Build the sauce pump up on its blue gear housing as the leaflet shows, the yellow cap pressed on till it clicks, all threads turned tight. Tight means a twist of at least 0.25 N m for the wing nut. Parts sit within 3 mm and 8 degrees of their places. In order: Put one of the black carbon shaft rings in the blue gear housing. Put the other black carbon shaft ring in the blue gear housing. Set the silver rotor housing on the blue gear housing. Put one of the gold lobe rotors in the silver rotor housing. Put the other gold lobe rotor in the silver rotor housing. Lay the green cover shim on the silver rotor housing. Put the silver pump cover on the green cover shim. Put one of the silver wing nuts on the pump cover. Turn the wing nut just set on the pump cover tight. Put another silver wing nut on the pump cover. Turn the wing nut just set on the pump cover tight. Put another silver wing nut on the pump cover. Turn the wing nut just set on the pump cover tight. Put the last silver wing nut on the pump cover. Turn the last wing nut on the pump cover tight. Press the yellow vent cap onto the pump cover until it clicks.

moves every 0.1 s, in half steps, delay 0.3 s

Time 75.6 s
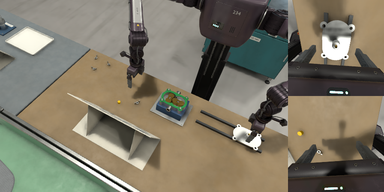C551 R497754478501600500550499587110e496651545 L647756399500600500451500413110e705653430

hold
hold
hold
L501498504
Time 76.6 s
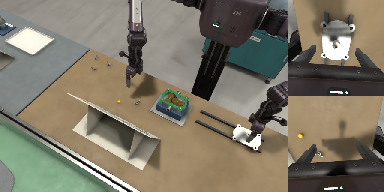C551 R498753478500600500550500587110e496651544 L647756399500600500451500413110e705653430

L502536499
L502532501
L503528503499500502460
L501520502499500502460e497520497
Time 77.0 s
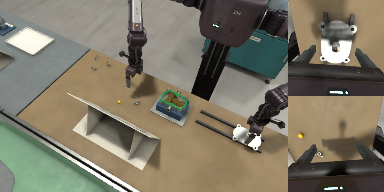C551 R497754478500600500550500587110e496651544 L647764398500600500451501413110e703656429

L501510502500500500460e497518497
L501504502
L502500501498500499460
L502498501498500499460
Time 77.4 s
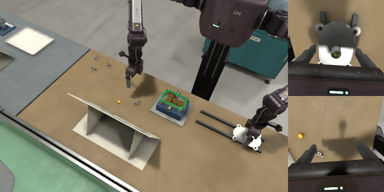C551 R497754478500600500550500587110e496651545 L647769398500600500451500413110e703659429

L502498501498500499490
L502498501500500500490
L502498501500500500490
hold
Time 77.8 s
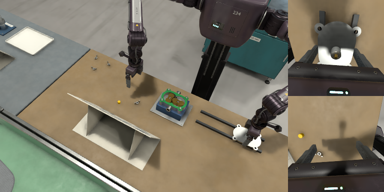C551 R497754478500600500550500587110e496651545 L647769398500600500451500413096e703660429

hold
L499498502
hold
hold
hold
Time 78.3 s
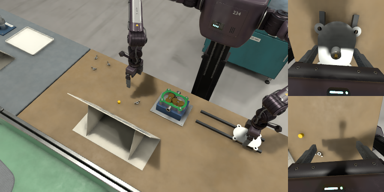C551 R498754478500600500550500587110e496651545 L647769398500600500451500413096e702660429

L499484504
L494468507
L474452512
L457442521
L435442532
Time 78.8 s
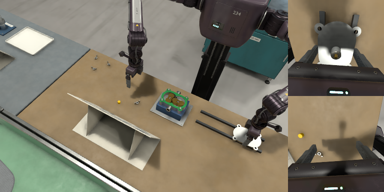C551 R498754478500600500550500587110e496651545 L647767399500600501451501413096e703659429

L421448540
R499500504 L409454544
L407460545e428484476
L408464547e423484479
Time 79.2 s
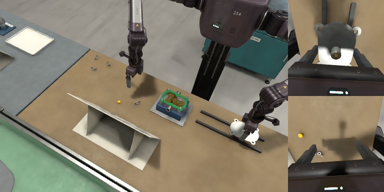C551 R498753478500600500550500587110e496651545 L634756405500600500451500413096e698656427

L410466548e415488483
L408466547e414488487
L406468547e402476494
L407472545e402474500
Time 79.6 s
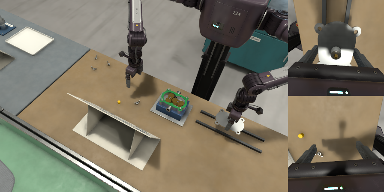C551 R497754478500600500550500587110e496651545 L616750413501600500451501413096e682653422

L408474547e403482507
L408476547e398478516
L408478547e401476523
L409480546e403490527
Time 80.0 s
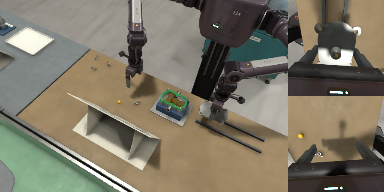C551 R497754478500600500550500587110e496651545 L595745423501600500451501413096e661649422

L409482546e404506532
L411486546e407512537
L416492543e414508543
L427498538e424508543
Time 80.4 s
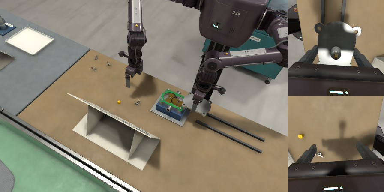C551 R497754478500600500550500587110e496651545 L574742433501600500451501413096e640646428

L444504530
L463508521
L480512511
L495506505
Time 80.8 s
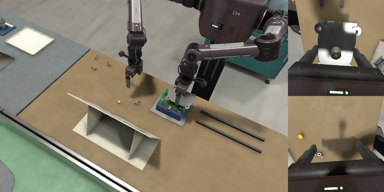C551 R497754478500600500550500587110e496651545 L556742442501600500451501413096e625648436

hold
hold
hold
hold
